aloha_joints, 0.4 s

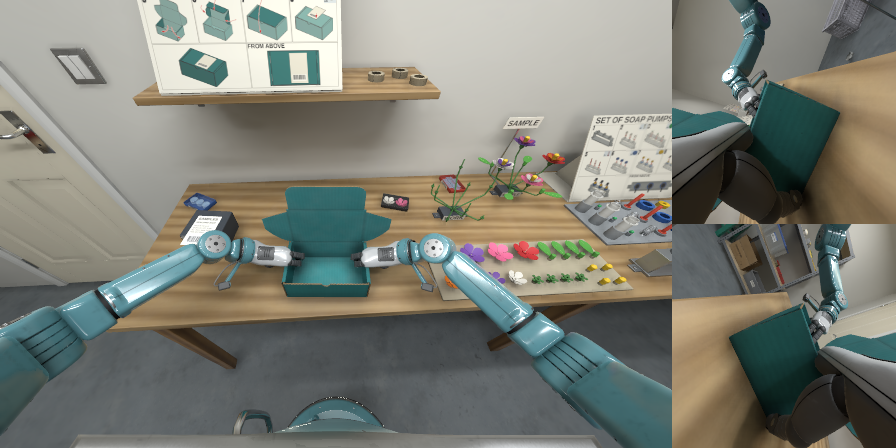R joints 32 28 -39 87 78 -49 -85, 503 -82 19, 43 24 -87, -9 97 23, 11, tips 14 34 123, 21 59 124, 5 59 124. L joints 43 42 -59 85 104 -38 -96, 505 129 19, 42 -27 -87, 11 96 -25, 13, tips 14 -33 123, 21 -62 124, 4 -61 124. Torso joints 312. Base. Head 0 48. Camera 145 0 586, 67 0 -74, 0 -100 0
[0.754, 0.726, -1.030, 1.478, 1.820, -0.667, -1.677, 0.14, 0.014, -0.033, 0.123, 0.021, -0.062, 0.124, 0.004, -0.061, 0.124, 0.556, 0.487, -0.688, 1.519, 1.362, -0.864, -1.481, 0.11, 0.014, 0.034, 0.123, 0.021, 0.059, 0.124, 0.005, 0.059, 0.124, 0.312, 0.000, 0.000, 0.000, 0.001, 0.836]

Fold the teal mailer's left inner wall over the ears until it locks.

[0.832, 0.773, -1.090, 1.578, 1.698, -0.678, -1.440, 0.40, 0.015, -0.021, 0.124, 0.021, -0.078, 0.126, 0.004, -0.074, 0.125, 0.608, 0.509, -0.708, 1.591, 1.298, -0.940, -1.321, 0.39, 0.014, 0.020, 0.124, 0.021, 0.077, 0.125, 0.005, 0.074, 0.125, 0.312, 0.000, 0.000, 0.000, 0.000, 0.833]
